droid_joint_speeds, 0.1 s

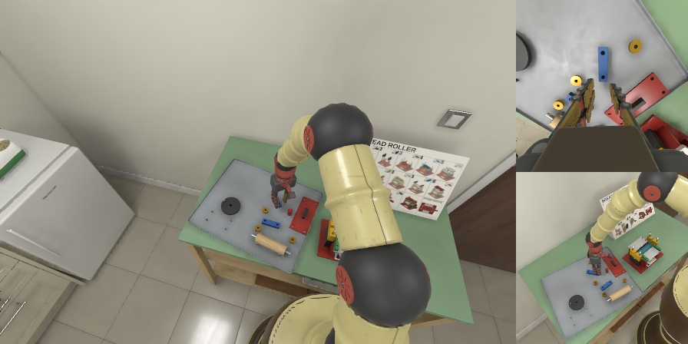R joints -5 25 37 88 0 29 -11, 591 55 74, 1 0 -100, 29 -96 0, 33. Torso joints 349. Base. Camera 56 188 974, 61 -4 -79, -6 -100 0

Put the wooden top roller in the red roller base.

[-0.13, -0.40, 0.08, 0.41, 0.03, -0.06, -0.60, 0.59, 0.000, 0.000, 0.000, 0.00]
